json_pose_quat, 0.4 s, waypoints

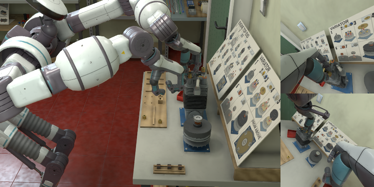R 719 -443 287, 0 0 -100, 94 35 0, 9, tips 24 37 133, 26 79 135, 9 54 93. L 815 -174 243, 4 3 -100, -82 -57 -5, 0, tips 13 -48 153, 34 -70 155, 9 -56 87. Base. Camera 686 -1513 896, -5 87 -49, 100 5 -1
{"right": {"position": [0.719, -0.443, 0.287], "rotation": [0.001, -0.572, -0.820, -0.002], "gripper": 0.009, "thumb": [0.024, 0.037, 0.133], "index": [0.026, 0.079, 0.135], "middle": [0.009, 0.054, 0.093]}, "left": {"position": [0.815, -0.174, 0.243], "rotation": [0.022, -0.886, 0.463, -0.010], "gripper": 0.000, "thumb": [0.013, -0.048, 0.153], "index": [0.034, -0.070, 0.155], "middle": [0.009, -0.056, 0.087]}, "base": [0.000, 0.000, 0.000]}

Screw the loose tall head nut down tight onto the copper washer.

{"right": {"position": [0.719, -0.443, 0.286], "thumb": [0.024, 0.038, 0.133], "middle": [0.009, 0.054, 0.092]}, "left": {"position": [0.816, -0.174, 0.243], "thumb": [0.010, -0.044, 0.153], "index": [0.036, -0.074, 0.155]}}
